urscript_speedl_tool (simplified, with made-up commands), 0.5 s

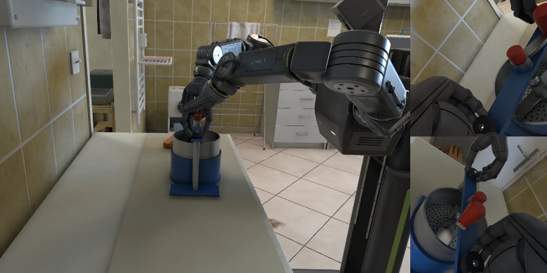R -13 279 1056, -2 100 1, -42 0 -91, 21, tips 13 23 104, 17 57 105, 4 56 105, -10 52 102, -23 53 92. L -9 279 858, 0 100 0, 92 0 -39, 20, tips 17 -23 104, 18 -56 105, 3 -55 105, -10 -49 103, -23 -50 92. Base. Camera 1275, 1 32 95, 100 -4 0

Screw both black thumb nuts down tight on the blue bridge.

right: speedl(in_tool([0.000, 0.000, 0.000, 0.00, 0.00, 0.00]), a=5)
right: rq_move(240)
right: set_thumb([0.004, 0.034, -0.017])
right: set_index([0.000, -0.017, -0.008])
right: set_middle([0.001, -0.008, -0.003])
right: set_ring([0.000, 0.000, 0.000])
right: set_little([0.000, 0.000, 0.000])
left: speedl(in_tool([0.001, 0.000, 0.001, -0.01, 0.00, -1.08]), a=5)
left: rq_move(171)
left: set_thumb([0.015, 0.027, 0.006])
left: set_index([0.001, -0.023, 0.004])
left: set_middle([-0.001, -0.017, 0.003])
left: set_ring([0.000, -0.008, 0.000])
left: set_little([0.000, -0.008, 0.000])
set_base([0.000, 0.000, 0.000])
